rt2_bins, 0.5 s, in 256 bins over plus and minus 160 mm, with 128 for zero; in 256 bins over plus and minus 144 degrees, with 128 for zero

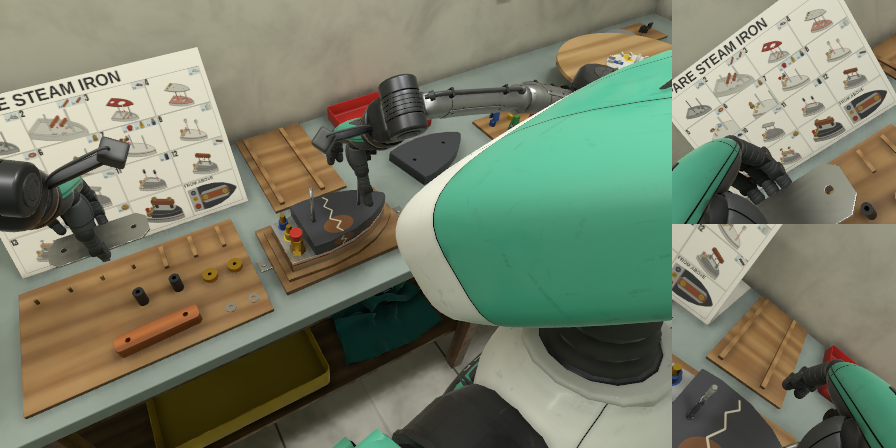R 503 -124 140, 1 0 -100, 98 -21 1, 96, tips 15 -12 123, 24 105 124, 6 106 125, -10 40 66, -21 39 60. L 580 250 200, -2 -9 -100, -98 20 0, 47, tips 14 -16 124, 21 -78 125, 4 -78 125, -13 -79 122, -28 -75 109. Base. Camera 73 240 655, 53 -40 -75, -63 -78 -2

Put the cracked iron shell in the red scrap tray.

0 126 124 104 128 128 128 0 128 128 128 128 128 128 128 128 128 128 128 128 128 128 128 128 128 128 128 128 128 169 128 128 128 128 128 128 128 128 128 128 128 128 128 128 128 128 128 128
